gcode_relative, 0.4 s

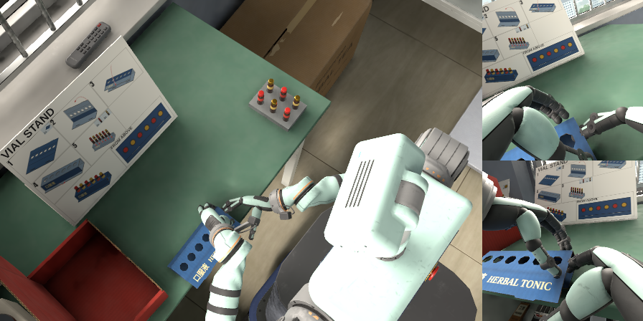R 350 51 15, 0 83 -56, 100 1 2, 81, tips 13 -11 103, 17 90 104, 7 89 105. L 400 63 37, 8 -42 -90, -100 -8 -5, 51, tips 16 -2 105, 18 -64 105, 4 -67 105. Base. Camera 121 333 1367, 23 -30 -93, -77 -63 1

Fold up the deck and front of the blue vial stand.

T1 G91 G1 X0.0 Y0.0 Z0.0 A0.0 B0.0 C0.0 S71.6
T1 M100 (index) 0.4 -1.0 0.1
T1 M100 (middle) -0.9 0.9 -0.1
T2 G91 G1 X0.0 Y0.0 Z0.0 A0.0 B0.0 C0.0 S39.8
T2 M100 (thumb) -2.2 0.3 -0.1
T2 M100 (index) 0.0 -3.7 0.0
T2 M100 (middle) 0.0 -2.3 0.1
